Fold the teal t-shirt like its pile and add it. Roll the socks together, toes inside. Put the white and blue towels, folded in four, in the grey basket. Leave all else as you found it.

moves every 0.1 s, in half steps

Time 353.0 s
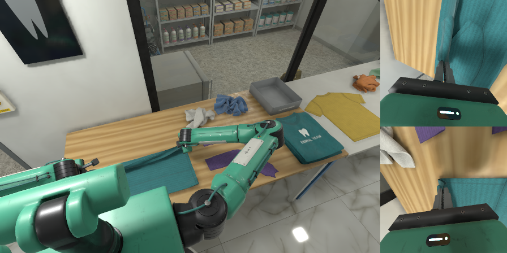C549 R485738421487590541528543414003e575655371 L371719367486589543528545415004e300651298

R504506487508500503500 L512526458508500503500
R504506487508500503500 L511528460508500503500
R503508486508500503500 L511530461508500503500
R504508489508500503500 L512532464508500503500
R504510489508500503500 L511536466508500503500e501528498
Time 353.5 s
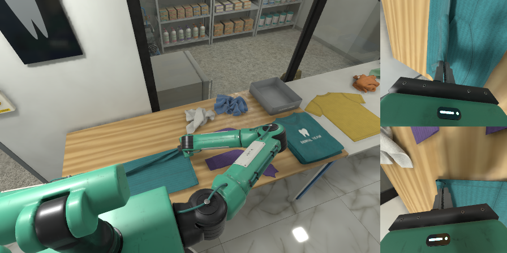C549 R487741419485587547527549417003e578657369 L374728357484585549527552419004e300658296

R501510490508500503500 L510538472508500503500e502526501
R501512492508500503500 L506540475508500503500
R503512492508500503500 L504544480508500503500
R503512492509500503500 L505544485508500503500
R501510496508500503500 L504540487508500503500
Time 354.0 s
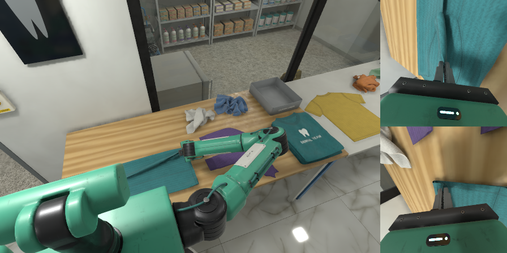C549 R487745417483583553525556421003e579660367 L376740352482581555525558423004e301667296

R499510496506500502500 L501534490508500503500
R499508497506500502500 L500526494506500502500
R499506497 L501518496504500501500
L501510496
R501498498
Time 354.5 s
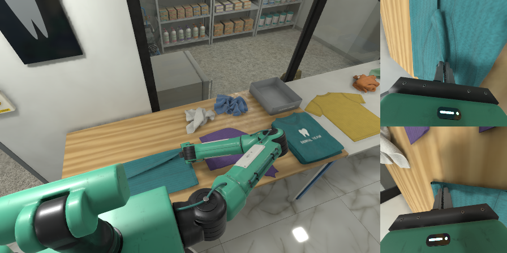C549 R487747417482581556525558423003e579662367 L376745351481579558524561425004e302673295

hold
hold
hold
R501498498502500501523 L500498500500500500522
hold
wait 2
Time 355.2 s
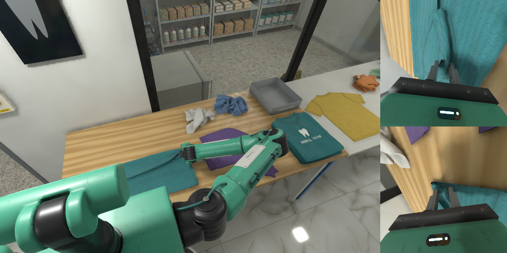C549 R487746417482581556525559423026e579662367 L376745351481579558524561425026e302673295

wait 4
R500500500
hold
hold
hold
R503500492498500499500 L501500492498500499500
R506500483496500499503 L503500484496500499500e499494502
R506498475494500498503 L508500477494500498500
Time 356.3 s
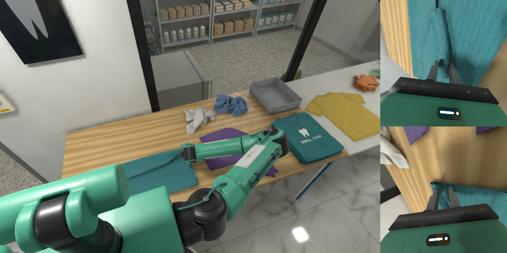C549 R488746415482582555525558422028e580661366 L376746349481580557525560424026e302673295

R511500468492500497500 L510498472492500497503
R512498464491500497500 L511498468489500496500
R511496461489500496503 L511498466487500496500
R510494463485500495500e504484499 L511496466483500494500
R512490464481500494503 L511492468479500493505
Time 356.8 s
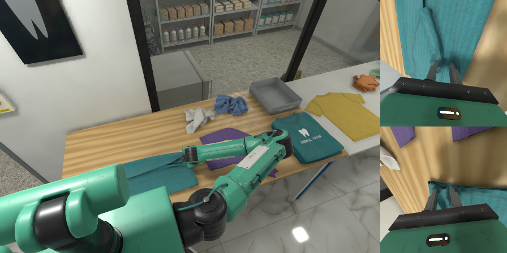C549 R490746407484586548527550418031e582659364 L379745342484586549526552418029e302672295

R513480467478500490500 L508480469477500492500
R513472468475500492503 L508468471475500492503e493462502
R513468468479498493500 L507466479477500492500e492460504
R512468470483498494503 L506468489483500494503e496468505
R511470472487496496500 L505468497487498496500
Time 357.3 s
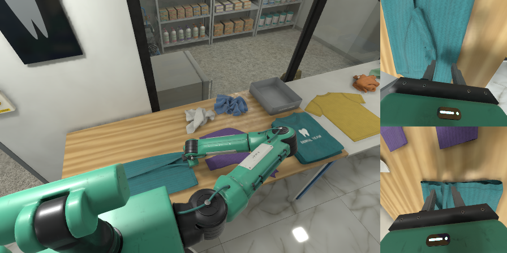C549 R494739398491595528530530410040e584654362 L382738335491595529530530409040e300664295

R511470472489496494504 L506468502489498496503
R514470471491496495500 L507468504491498495500
R513470473491494495503 L508468507492498497504
R513470473491494495500 L511468512491498497500
R513472473491496497500 L513468519491498497500
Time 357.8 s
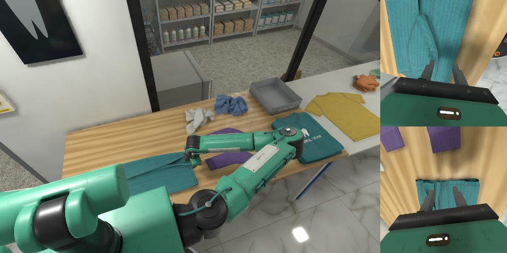C549 R497732391494598520536521409047e588651358 L383730337493598520532522408047e301658299

R513474475492496497500 L510472520492498497500
R513476479493496496503 L508476520494498498503
R508482484 L506482515495500496500
R504488489496500499500 L504486512
R503492492 L503492505
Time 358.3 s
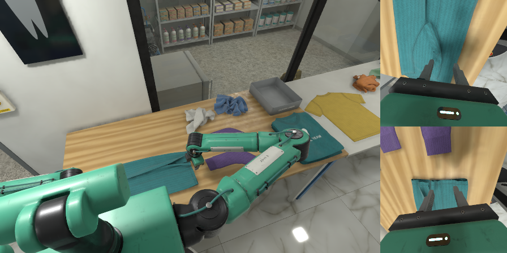C549 R501726386496599513539514409050e590650355 L386724343496599514534514407050e303655303

hold
L498500499500498500500
hold
L499498497500500500500 B500499500
B500490500
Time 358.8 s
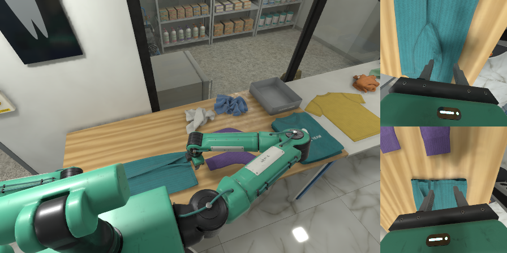C549 R501726386496599513539513409050e591650355 L386724343496599513534514407050e303654303

B500475499
B500463498
B500458497
B500464497
L497500497 B500478498
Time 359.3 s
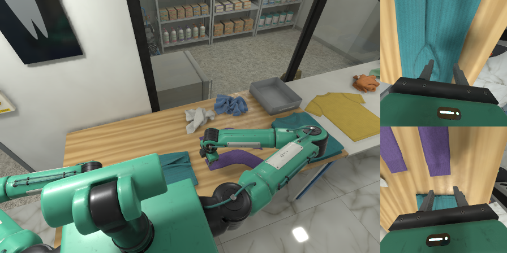C549 R520726391496599513538513408050e608650359 L405723350495599513533514407050e320654310

hold
hold
hold
hold
hold
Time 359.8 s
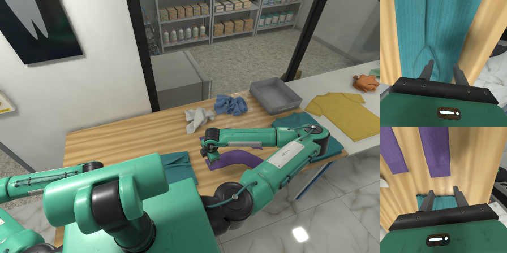C549 R520726391496599513538513408050e610650360 L404724349496599514533514407050e321654310

hold
hold
hold
R496498492500504500500 L503496505500504500500
R495498490498510499500 L510494516498510499500
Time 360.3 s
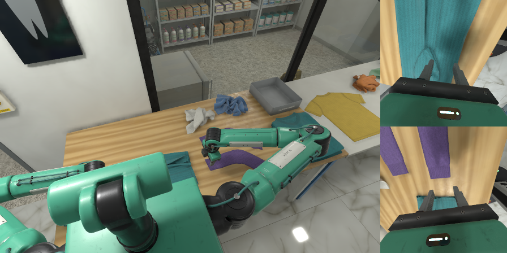C549 R520726391496599513537513408050e610650360 L405723350496599514532514406050e322654311

R494498485498514499500 L516490528498514499500
R491498482497520501500 L522488537497518501500
R488498477496524501500 L526488544496522501500
R487498475496528501497 L531488548496526501497
R487498475496530501497 L534490551496528501500
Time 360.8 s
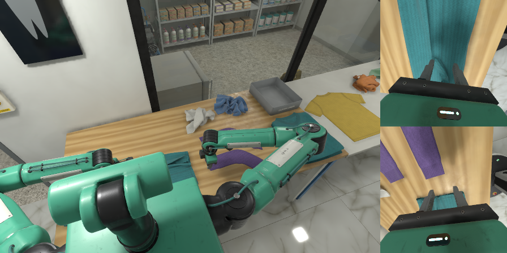C549 R518726386498599510517510402047e608650363 L412721361498599510514510402047e328652321

R487498475496530501500 L536490552496528499500
R487498475496530501500 L538492550496528499500
R487498475496530501500 L539494548496528501500
R487498477496528501500 L542494545496528501500e545492548
R486498479496528501500e481498519 L543494543498528499500
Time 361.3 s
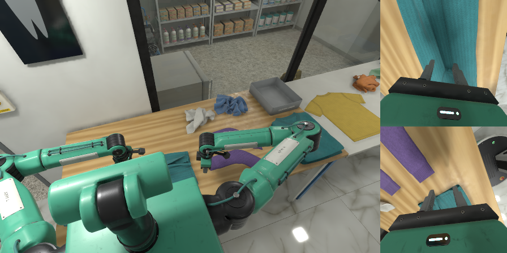C549 R514726380500600506489506401047e605651366 L423719375500600505487505401047e339651334

R486498479496530501500 L543496543498528499500
R485496480496530501500 L543498543496528501500
R485498480494530500500 L546498540496528501500
R487498483496530501497 L548498539496528499497
R486498485496528499500 L549498537498528499500
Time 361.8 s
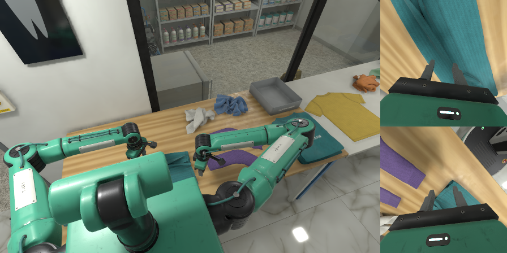C549 R511726375500600501461501408044e601651370 L435719388500600501461501408044e353651346

R486498485498528499500 L549500537500528500500
R486500485500530500500 L553502538500528500500
R485502487500530500500 L557504538500530500500e565506534
R487502489500530500500 L559506538501530498500e569502533
R487502489500530500500 L563510539503530499500
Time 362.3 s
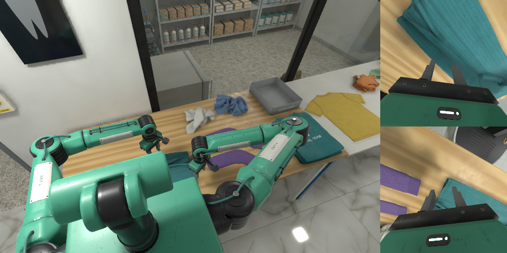C549 R507726372500600500437500422044e598653374 L450720399500600499437499422044e370652355

R487504487500530500500 L563514538503530499500
R487506489500530500500e487504513 L564516536502530501500
R489508490500530500500e486502512 L563516533502528501500
R487510489500530500500 L562520531501530498497
R486512491500530500500 L557524525501530498497
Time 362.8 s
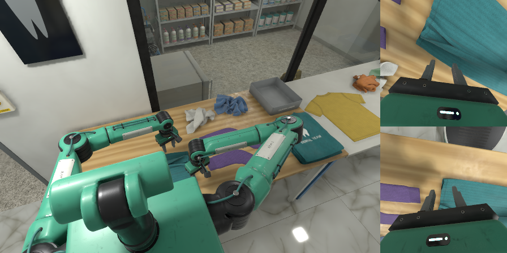C549 R504729370500600500417500444044e594655377 L468725409500600499418499443041e390657361

R485514493500528500500 L554526522503528499500
R485524493500524500500 L551536517503526499500
R485536495500520500500 L547548511502522501500
R485546499500518500500 L540556507502516501500e556530497
R485548499502514501500 L530556504501514498500e546532496
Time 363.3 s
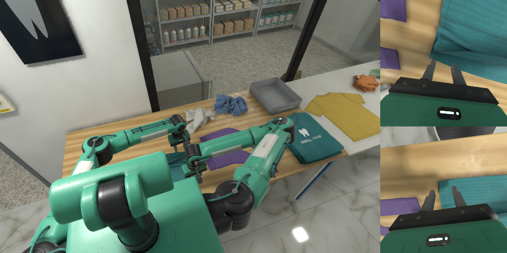C549 R500736369500600499408500462044e589660380 L481735414500600499407499462041e407664362

R490540499502510501500 L521546501501510498500e537526497
R492528499500506500500 L513532498502506501500e527522496
R496512499500504500500 L507516498
R497502497
L499496497501500498500
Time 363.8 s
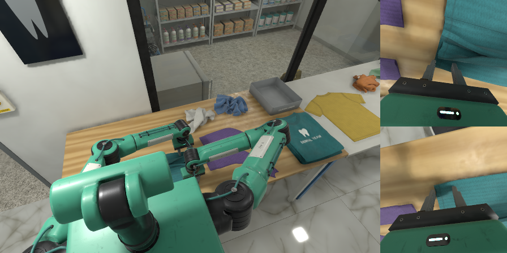C549 R498744370500600500405500469044e587664381 L485745415500600500405500469041e412669361

hold
hold
R495502496 L496504499
R491508495 L494510498
R487512494 L492512499
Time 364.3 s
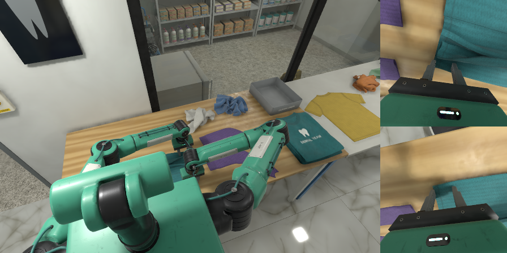C549 R498745369500600500405500469044e586665382 L485746415500600500405500469041e412669361

R487512494 L492510499
R494508494 L494508498
R497504495 L499506497
R499504497500500500497 L499506497
R499504497500500500496 L499504497
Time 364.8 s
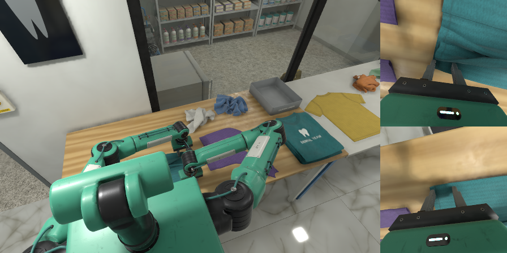C549 R496748369500600500405500469043e584667383 L484749415500600500405500469041e412671361

R499504497 L499504497
R499504497 L499504497
R499504497 L499504497
R499504497
R499504497 L499504497
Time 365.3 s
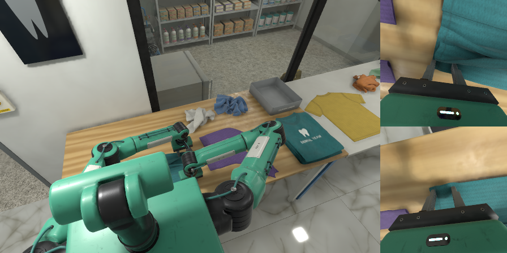C549 R496749368500600500405500469040e584668383 L484749415500600500405500469040e412672360

R499504497501500498503
hold
R501504498500500500500
hold
hold
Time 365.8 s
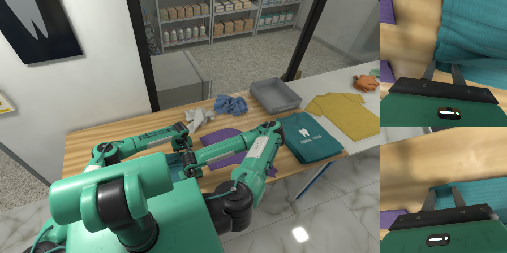C549 R496750368500600500405500469043e584668383 L484749415500600500405500469040e412672360

R501504498500500500497
hold
hold
hold
hold
R499504497498500499497 L499504497500500500497
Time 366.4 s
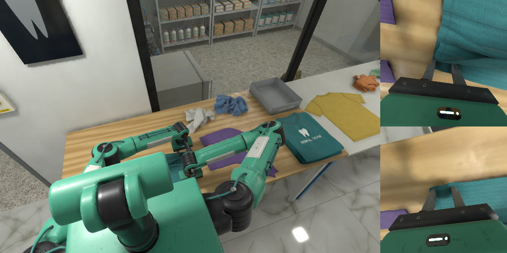C549 R496750368500600500405500469040e584668383 L484749415500600500405500469040e412672360

hold
R499504497500500500500
hold
R499504497500500500496 L497504497500500500495
hold
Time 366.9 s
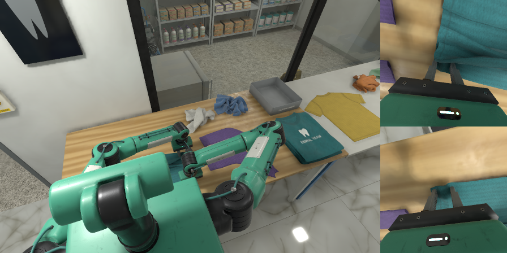C549 R496750368500600500405500469034e583668383 L484749415500600500405500468033e412672360

R499504497
hold
R497504497500500500495 L497504497500500500495
hold
L497504497
hold
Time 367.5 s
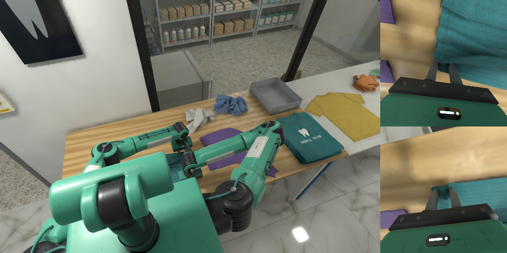C549 R495750368500600500405500469029e583668383 L484749415500600500405500468028e412672360

R499504497498500499496 L497504497500502500496
hold
R499504497 L497504497500500500500
hold
R499504497500500500495 L497506497500500500495
R497504497
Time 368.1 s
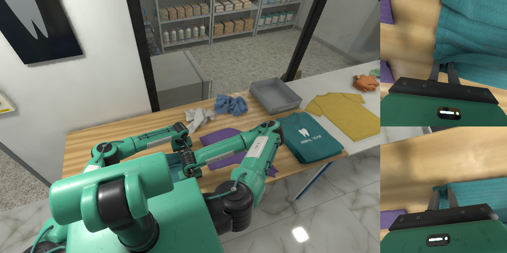C549 R495750368500600500405500469021e583668383 L483750415500600500405500469021e411672360

L497504497
hold
R499504497500500500496 L497504497500500500496
hold
R499504497 L497504497
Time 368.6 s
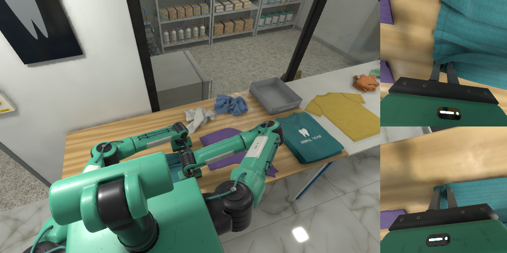C549 R495750368500600500405500469018e582668384 L483750415500600500405500469017e411672360

hold
R499504497500500500495 L497506497500500500495
L495504496
R499504497
hold
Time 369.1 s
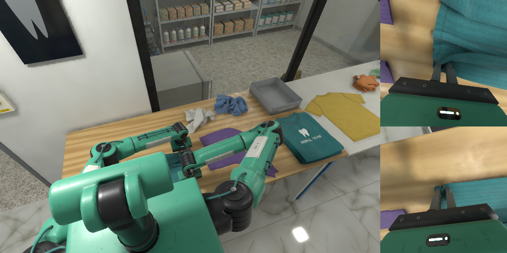C549 R495750368500600500405500469014e582668384 L483750415500600500405500469013e411672360

R499504497500500500496 L497506497500500500496
R497504497500500500504
hold
L497504497
R499504497498500499504 L495504496500500500497
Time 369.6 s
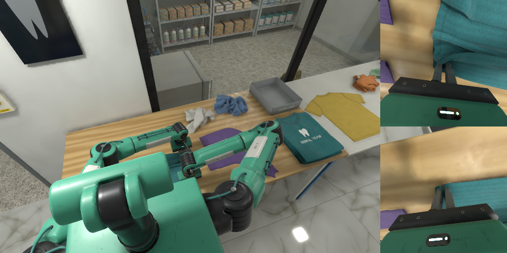C549 R494750368500600500405500468008e582669384 L483750414500600500405500469005e410672360

hold
hold
R499506497
R499504497500502500490 L494506498
R499504497 L494506498500500500490
R499504497500500500500
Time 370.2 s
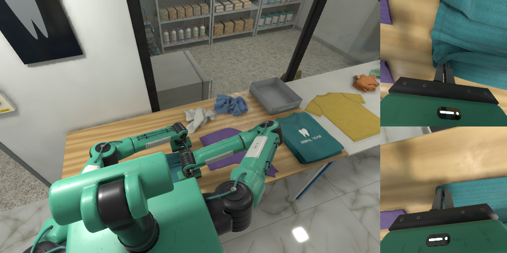C549 R494750368500600500405500469007e582669384 L482750414500600500405500469004e410672360

R499504497
L497504497
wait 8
R499498497 L493498502
R501490498 L491490508
R500478500 L489478515
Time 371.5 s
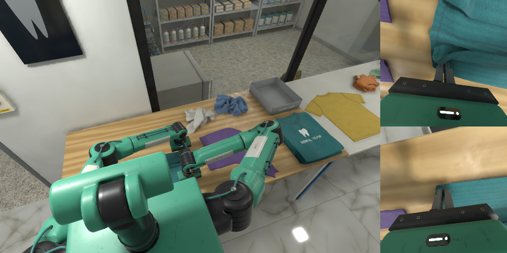C549 R494749368500600500405500469007e582668384 L481749415500600500405500469003e409671361

R502468501 L488468517
R504458499 L486458518
R504452499 L485452520
R502450501 L487448519
R500450500 L490450511
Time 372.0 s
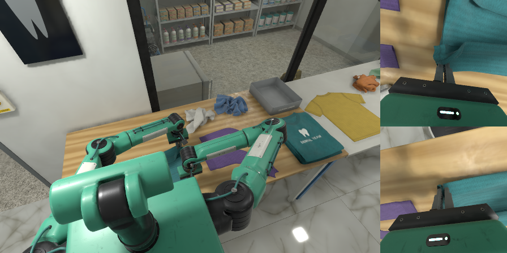C549 R495738369500600500405500469006e585663383 L478738421500600500405500469003e408666362

R501448498e503470503 L494448504e503470505
R499448497 L496446499
R499446497 L496444499
R499446497 L497446497500498500500
R499446497 L497444497
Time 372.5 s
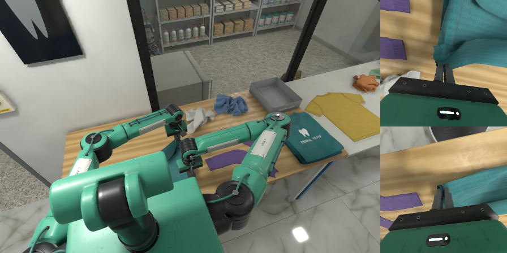C549 R495723369500600500405500469006e586656383 L477723422500600500405500468003e406658363

R498444499 L499444497
R497444497 L499442497
R497444497 L499444497e502468501
R497444497e502482501 L497444497e504466501
R497444497e502496501 L497442497e504470501
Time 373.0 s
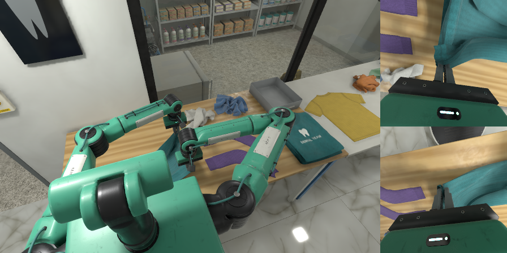C549 R495708369500600500405499469006e586649383 L477708422500600500405500468003e405649363

R497446497501502498500e497462501 L497444497e502474501
R496444499 L497442497
R495444496501500498500 L495444496
R495444496 L495444496501502498500
R494444498501500496500 L495444496
